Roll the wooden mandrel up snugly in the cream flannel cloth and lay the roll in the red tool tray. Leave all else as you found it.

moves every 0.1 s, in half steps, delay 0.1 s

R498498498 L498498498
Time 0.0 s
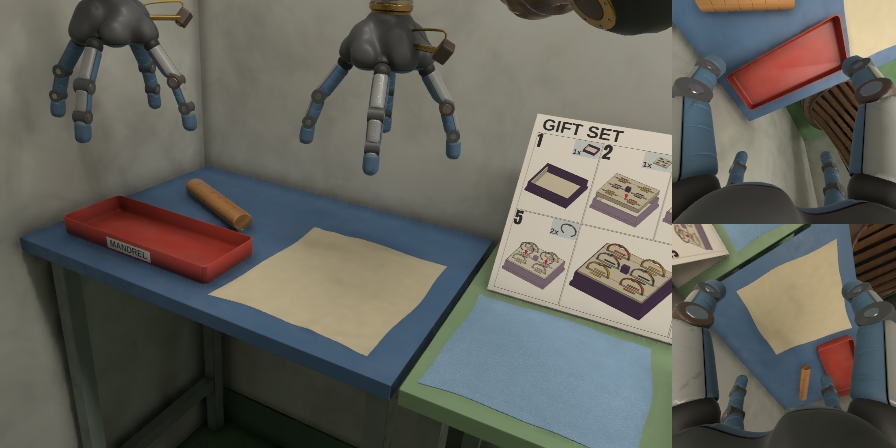C524 R518557455500600500401500516195t500390679i609500679m500609679r391500679e551493356 L418557470500600500599500484195t500610679i610500679m500390679r390500679e435492367

R494498498 L494498498
R490498500 L488500497 B501499498
R482498503500498500500 L480500495500498500500 B502497496
R478498505500496500500 L476498495500496500500 B502495493
R472498505500496500500 L472498495500496500500 B503494491
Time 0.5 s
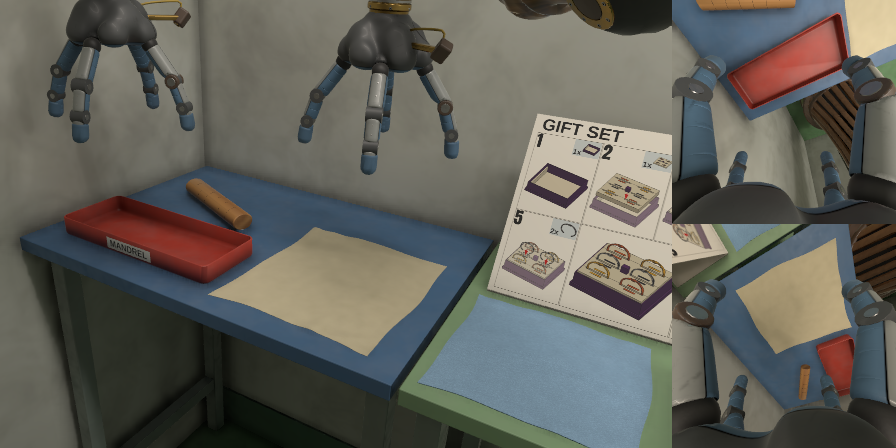C524 R518557455500600500401500516195t500390679i609500679m500609679r391500679e552494356 L418557470500600500599500484195t500610679i610500679m500390679r390500679e436493368

R464498506500496500500 L464500492500496500500 B504493490
R456498510500496500500 L456500492500496500500 B504492488
R451498512500494500500 L448500492500494500500 B504491486
R447498512502494500500 L442498491500494500500 B505490484
R443498513502492500500 L439498489500492500500 B506489483
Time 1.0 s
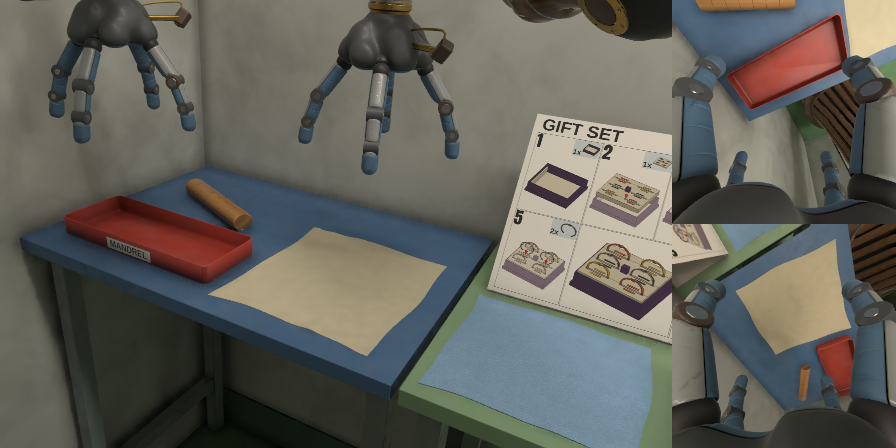C524 R518557455500600500401500516195t500390679i609500679m500609679r391500679e555495357 L417557470500600500599500484195t500610679i610500679m500390679r390500679e440496369

R439498515500492500500 L435498487500492500500 B507488482
R435498515500492500500 L431500487500492500500 B507488481
R431500517500492500500 L427500489500492500500 B507487479
R427498517500492500500 L423500487500492500500 B507486478
R425498515502492500500 L421498486500492500500 B507486478
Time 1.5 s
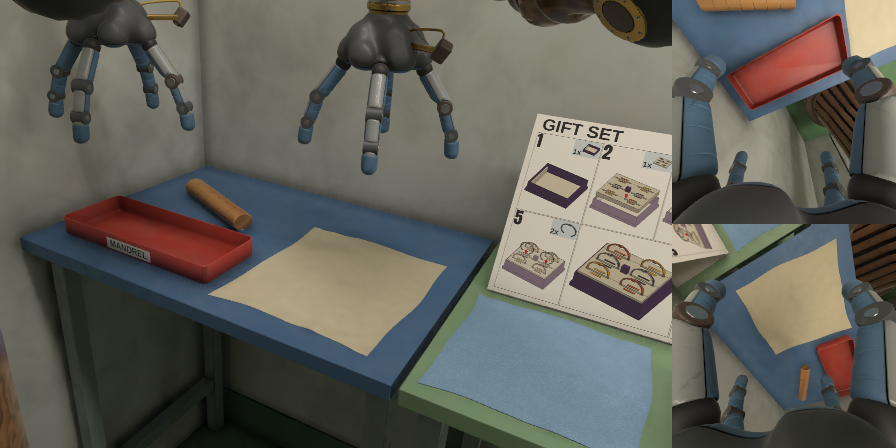C524 R518557455500600499401500516195t500390679i609500679m500609679r391500679e559496360 L418557470500600500599500484195t500610679i610500679m500390679r390500679e447499371

R425498515502490500500 L421498486498490500500 B507486478
R425498517500490500500 L421500486498490500500 B508485477
R425498519500492500500 L421500486500492502500 B508485477
R427498519500492502500 L421500488500490502500 B508485478
R427498517502490502500e478496545 L423500487500490500500 B507486478
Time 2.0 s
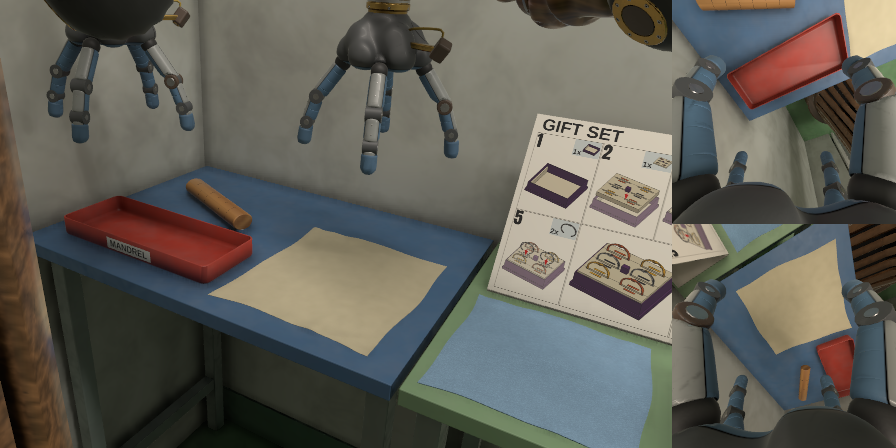C524 R518557455500600499401500516195t500390679i609500679m500609679r391500679e564496362 L418557470500600500599500484195t500610679i610500679m500390679r390500679e455503374

R429498515502490500500 L423500485500492500500 B507486479
R431498515502492500500 L425498485500492500500 B507487479
R433498515500492500500 L429498489500492500500 B507487480
R439498517500492500500 L436500491498492500500 B506488481
R443500515500494500500 L440500491500492502500e477514517 B506489483
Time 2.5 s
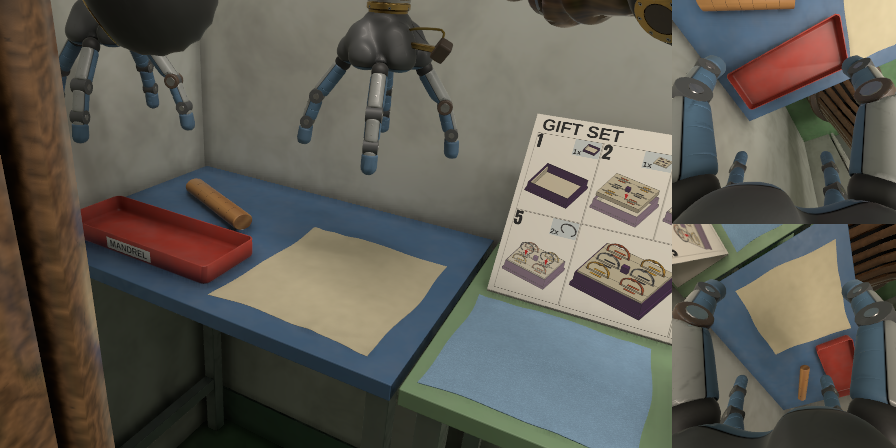C524 R518557455500600499401500516195t500390679i609500679m500609679r391500679e568496364 L418557470500600500599500484195t500610679i610500679m500390679r390500679e462506378

R449498512502494500500 L446500490500494502500 B506490485
R452498510502494500500 L450500490500496500500 B505491486
R458498510 L456500492500496500500 B504492488
R464498508500496502500 L464498492500496500500 B503493489
R470498505 L470498493500496500500 B503494491
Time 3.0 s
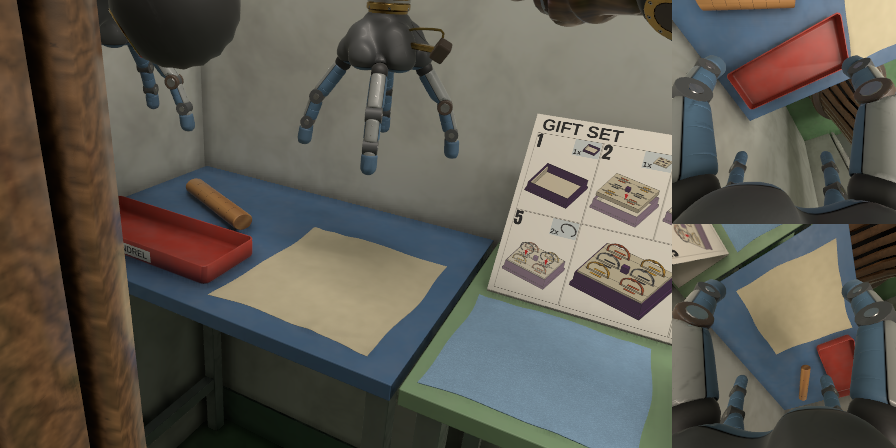C524 R518557455500600500401500516195t500390679i609500679m500609679r391500679e570496365 L418557470500600500599500484195t500610679i610500679m500390679r390500679e465509380

R478498503500498500500 L478500495500496500500 B502496493
R484498503502498500500 L484500497 B502497496
hold
R496500498 L494498498
hold
